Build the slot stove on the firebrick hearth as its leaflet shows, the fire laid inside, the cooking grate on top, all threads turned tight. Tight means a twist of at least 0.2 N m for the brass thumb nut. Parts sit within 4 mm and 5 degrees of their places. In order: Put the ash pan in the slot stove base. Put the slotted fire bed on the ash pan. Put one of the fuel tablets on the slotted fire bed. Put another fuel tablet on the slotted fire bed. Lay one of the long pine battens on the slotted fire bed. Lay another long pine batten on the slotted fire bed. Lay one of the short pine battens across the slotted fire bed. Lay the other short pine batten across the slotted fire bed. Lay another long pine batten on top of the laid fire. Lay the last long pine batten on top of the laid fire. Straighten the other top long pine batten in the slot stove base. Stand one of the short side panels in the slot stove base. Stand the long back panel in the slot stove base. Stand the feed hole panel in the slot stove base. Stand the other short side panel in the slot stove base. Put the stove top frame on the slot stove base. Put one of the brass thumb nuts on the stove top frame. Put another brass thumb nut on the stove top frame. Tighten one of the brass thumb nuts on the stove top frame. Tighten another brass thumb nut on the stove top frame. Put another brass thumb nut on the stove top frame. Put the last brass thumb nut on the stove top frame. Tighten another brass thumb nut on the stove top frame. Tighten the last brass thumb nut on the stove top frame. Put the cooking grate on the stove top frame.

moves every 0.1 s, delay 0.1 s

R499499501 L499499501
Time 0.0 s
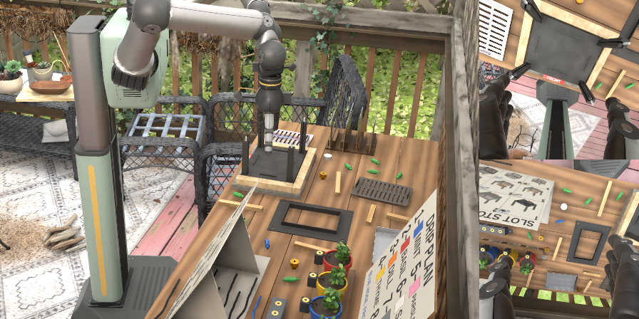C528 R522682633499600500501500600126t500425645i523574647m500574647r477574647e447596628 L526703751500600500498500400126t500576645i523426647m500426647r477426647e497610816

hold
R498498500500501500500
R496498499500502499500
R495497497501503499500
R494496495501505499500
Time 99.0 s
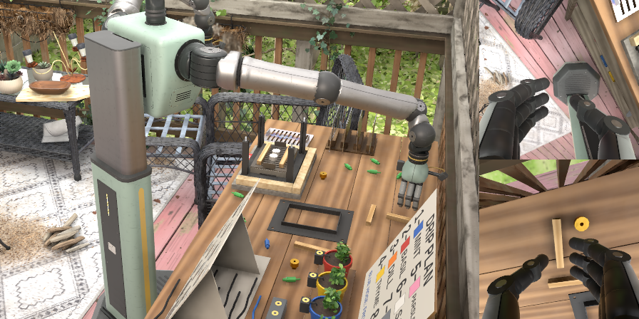C528 R638754667499600501458500409028t500476645i523522646m500522646r477522646e564664680 L468712822500600500558500418028t500524645i523478647m500478647r477478647e406614853

hold
R497498501
hold
R496498500
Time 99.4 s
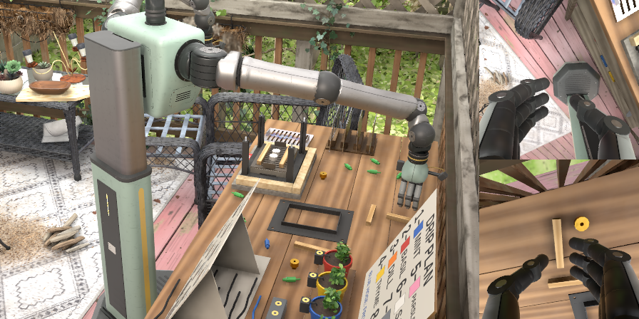C528 R638754667499600501458500409028t500476645i523522646m500522646r477522646e564664680 L468712822500600500558500418028t500524645i523478647m500478647r477478647e406614853

hold
hold
R497501500
R495513502
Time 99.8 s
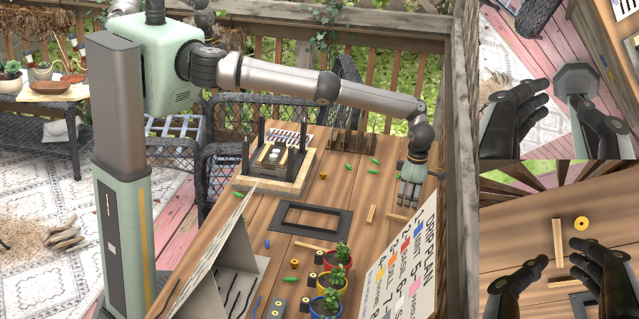C528 R638754667499600501458500409028t500476645i523522646m500522646r477522646e564664680 L468712822500600500558500418028t500524645i523478647m500478647r477478647e406614853

R494526503499501499500
R494529502
R495526502t500501500i500499500m500499500r500499500
R496520502t500504500i500496500m500496500r500496500
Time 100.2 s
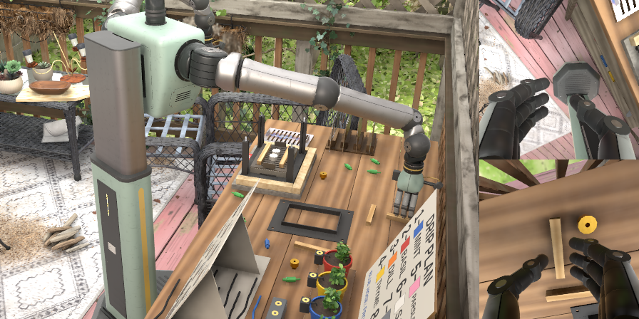C528 R636765668500600500457500410028t500476645i523522646m500522646r477522646e563668679 L468712822500600500558500418028t500524645i523478647m500478647r477478647e406614853

R497512501
R498505500t500504500i500496500m500496500r500496500
R498500500t500504500i500496500m500496500r500496500
Rt500504500i500496500m500496500r500496500
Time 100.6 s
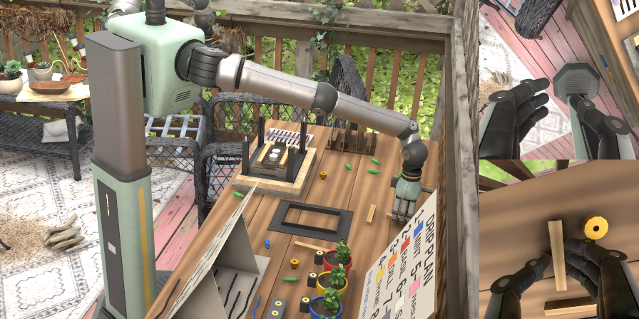C528 R636770668500600500457500409019t500481645i523518646m500517646r477517646e562673681 L468712822500600500558500418028t500524645i523478647m500478647r477478647e406614853

Rt500504500i500496500m500496500r500496500
R497498500t500506498i500497499m500497499r500497499
Rt500515493i500493497m500492497r500492497
Rt500521490i500490496m500489496r500490496
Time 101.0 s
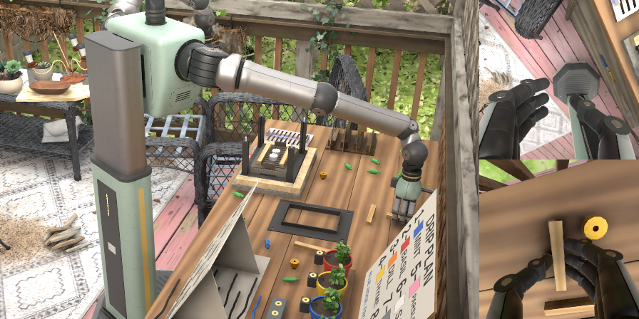C528 R636770668500600500457500410012t500484644i523514646m500514646r477514646e563673681 L468712822500600500558500418028t500524645i523478647m500478647r477478647e406614853

Rt500518492m500490497
R497496500m500490496r500490496
R494486503
R488476507
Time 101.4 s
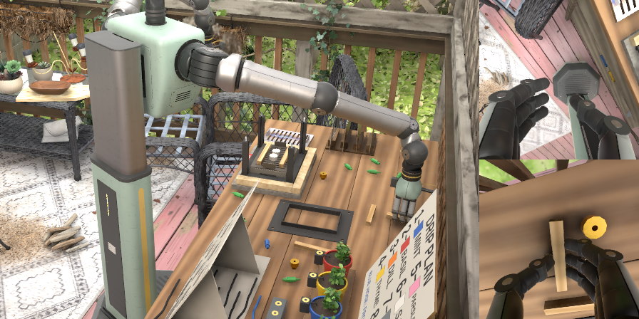C528 R635768669500600500457500410011t500486643i523514646m500514646r477514646e563671679 L468712822500600500558500418028t500524645i523478647m500478647r477478647e406614853

R481477514501500501500t500516493r500491497
R475483519500499501500
R474488523500498500500m500491497e492489467
R470487529500498500500e490492471
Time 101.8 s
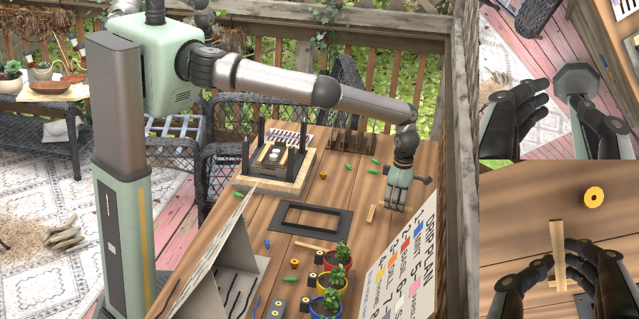C528 R627761676500600500458500409011t500486643i523514646m500514646r477514646e560661661 L468712822500600500558500418028t500524645i523478647m500478647r477478647e406614853

R464487533500498500500t500515493e492495475
R461486536e492495480
R459485536501498501500e493494486
R459485536501498501500
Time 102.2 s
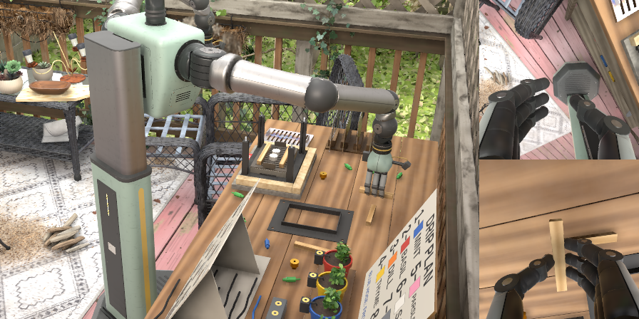C528 R613756689501600500460500408011t500486643i523514646m500514646r477514646e556659652 L468712822500600500558500418028t500524645i523478647m500478647r477478647e406614853

R460486536500498501500
R461486536500498501500
R460485537
R460486536501498500500
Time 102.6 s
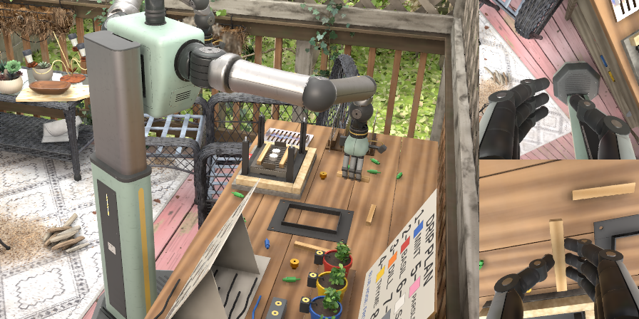C528 R597750705500600500463500407011t500486643i523514646m500514646r477514646e555657649 L468712822500600500558500418028t500524645i523478647m500478647r477478647e406614853

R460486536e507494511
R461485536500498500500e509489517
R462485536500498501500e509485522
R460486536500498501500e510482527
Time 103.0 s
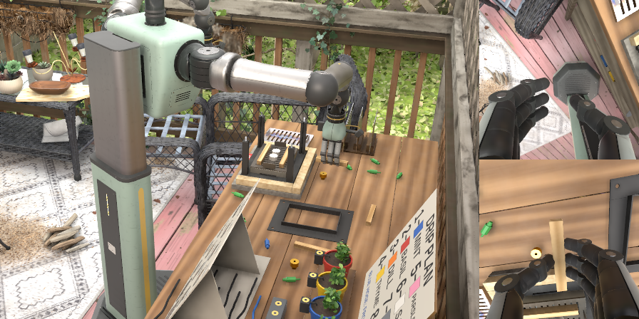C528 R578743723500600501466501406011t500486643i523514646m500514646r477514646e558652656 L468712822500600500558500418028t500524645i523478647m500478647r477478647e406614853

R460486536e510476531
R460485536500498500500e509473535
R461485535e508477536
R460485536501498500500e506478539
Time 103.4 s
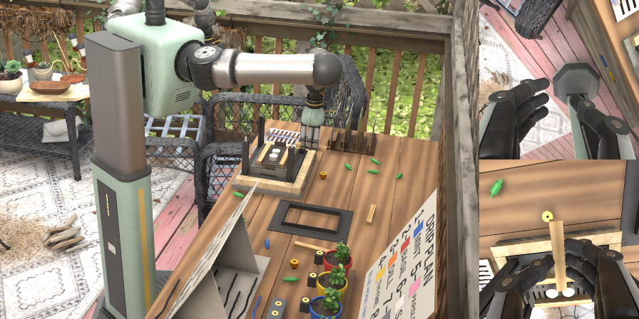C528 R563738737500600500468500405011t500486643i523514646m500514646r477514646e561645665 L468712822500600500558500418028t500524645i523478647m500478647r477478647e406614853

R461486536e504479541
R460487536500498501500e502482546
R460489536500498501500t500514494i500492497e500487547
R468502529
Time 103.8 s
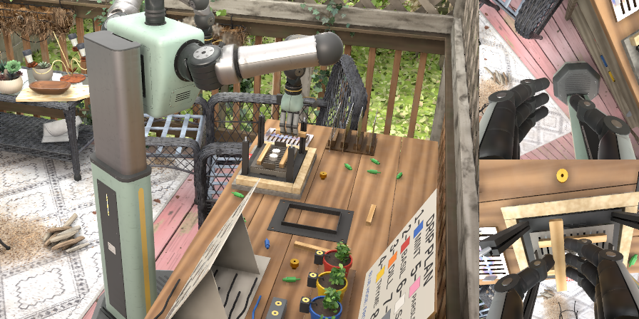C528 R546733752500600500470500405011t500486643i523514646m500514646r477514646e563635683 L468712822500600500558500418028t500524645i523478647m500478647r477478647e406614853

R476518521501499500500
R487524511
R495521503
R499512499
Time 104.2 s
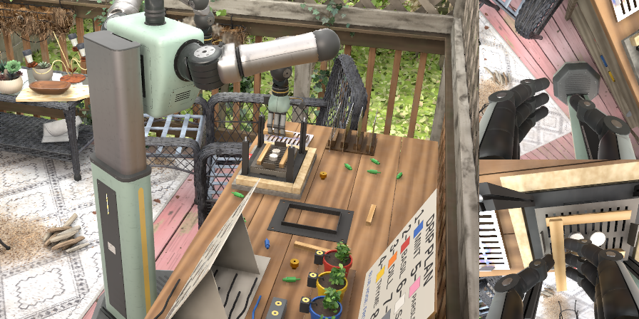C528 R538741760500600501471501404011t500485644i523514646m500514646r477514646e563639698 L468712822500600500558500418028t500524645i523478647m500478647r477478647e406614853

hold
hold
hold
hold
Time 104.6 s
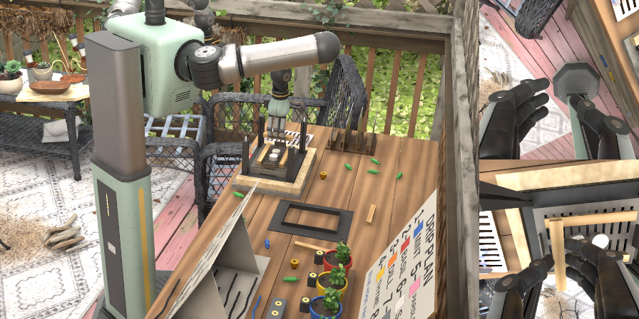C528 R538742760500600501471501404011t500485644i523514646m500514646r477514646e564639698 L468712822500600500558500418028t500524645i523478647m500478647r477478647e406614853

hold
R501500499
hold
R500500498
hold
